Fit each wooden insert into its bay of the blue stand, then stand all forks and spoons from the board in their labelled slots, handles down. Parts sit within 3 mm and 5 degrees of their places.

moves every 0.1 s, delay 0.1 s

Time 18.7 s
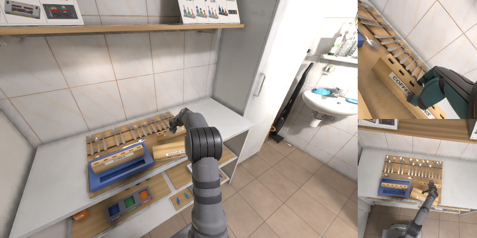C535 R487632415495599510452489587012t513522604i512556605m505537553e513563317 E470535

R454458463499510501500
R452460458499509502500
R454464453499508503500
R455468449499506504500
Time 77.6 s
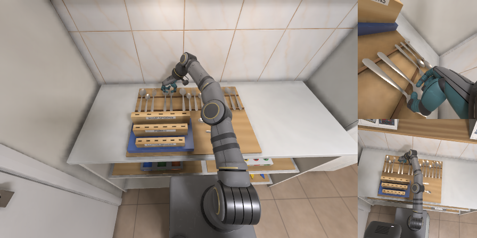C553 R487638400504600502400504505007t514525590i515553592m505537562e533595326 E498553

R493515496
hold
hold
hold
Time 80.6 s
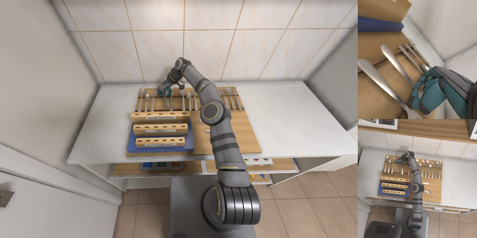C553 R482641398503600505400503497000t515529590i516546591m505537556e534595326 E498553

R486472497521492506500
R483469493524492507500
R482467488525493507500
R481465484525493507500
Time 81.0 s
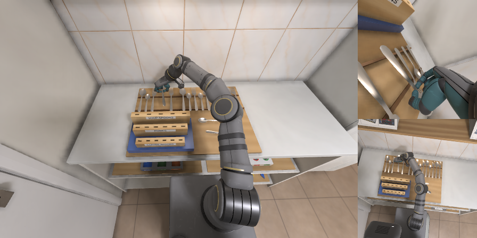C553 R475632400497597525401499490000t515529590i516546591m505537556e540585325 E498553

R481463480525494507500
R481462476525494507500
R482462473525494507500
R483462471525494507500t501504499
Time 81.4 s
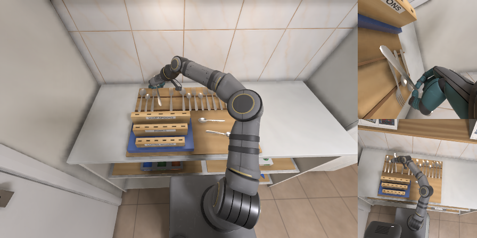C553 R469621395488586549402496483000t515529590i516546591m505537556e549574318 E498553

R483462468525494508500
R483461466525494508500
R484462463525493508500
R484463460524493508500
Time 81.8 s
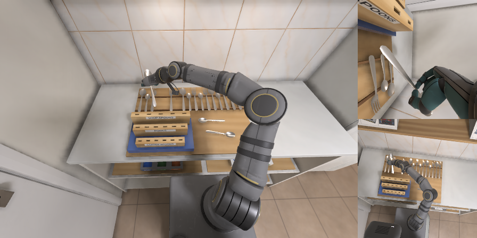C553 R463608387478569569403494475000t515530590i516546591m505537556e555566310 E498553

R485465457524493508500
R486466455524493508500
R487469453525493508500
R489472450525492508500
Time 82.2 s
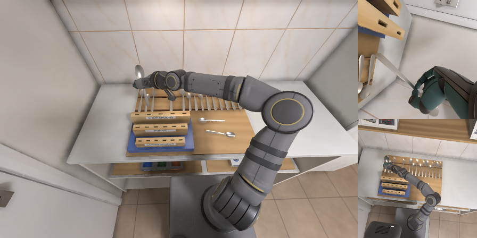C553 R458596375468547582406494467000t515530590i516546591m505537556e560560301 E498553

R490476447524492508500
R492481446524491508500
R494488450522491507500
R496496458519492506500
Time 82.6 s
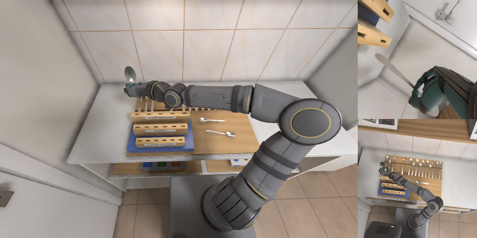C553 R454588359458521588409496458000t515530590i516546591m505537556e564557293 E498553

R498505473513494504500
R499512488
R500512497
hold
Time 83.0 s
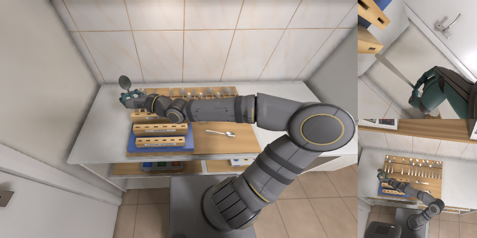C553 R452587349451504587413499451000t515530590i516546591m505537556e566556291 E498553

hold
R501501501
hold
hold
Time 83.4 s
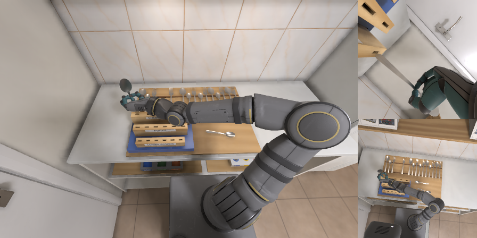C553 R452589349451503587413500451000t515530590i516546591m505537556e565557292 E498553

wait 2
R500499500500506501500
R499499500501513501500
R498499499501519502500
R498500500501521502500
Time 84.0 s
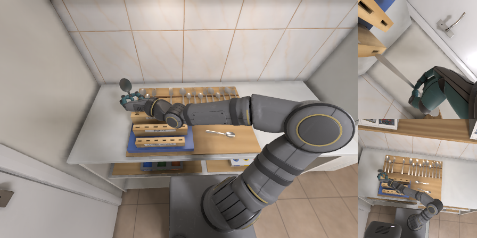C553 R452589349457503590410499457000t515530590i516546591m505537556e562554289 E498553

R499500500500522502500
R499501501500523502500
R499501501500523502500
R499501501500522502500
